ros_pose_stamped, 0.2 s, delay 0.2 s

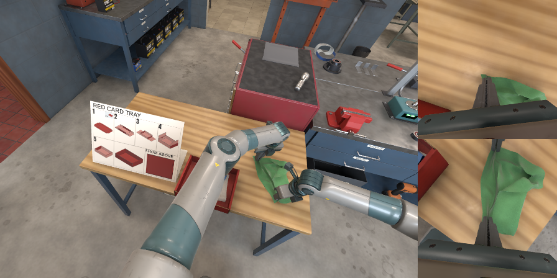R 609 -89 821, 17 10 -98, 51 -86 0, 3. L 794 26 820, 14 7 -99, 44 -90 0, 2. Base. Camera 167 178 1650, 62 12 -78, 29 -95 8
right_pose: {position: {x: 0.6088, y: -0.0887, z: 0.8213}, orientation: {x: -0.960, y: -0.260, z: -0.096, w: 0.027}}
right_gripper: {position: 0.0027}
left_pose: {position: {x: 0.7939, y: 0.0257, z: 0.8199}, orientation: {x: -0.971, y: -0.224, z: -0.077, w: 0.020}}
left_gripper: {position: 0.0021}
base: {forward: 0.0000, left: 0.0000, turn_left: 0.000}

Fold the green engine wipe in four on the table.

right_pose: {position: {x: 0.6102, y: -0.0911, z: 0.8371}, orientation: {x: -0.959, y: -0.267, z: -0.095, w: 0.028}}
right_gripper: {position: 0.0022}
left_pose: {position: {x: 0.7933, y: 0.0269, z: 0.8354}, orientation: {x: -0.969, y: -0.233, z: -0.079, w: 0.018}}
base: {forward: -0.0001, left: 0.0000, turn_left: 0.000}
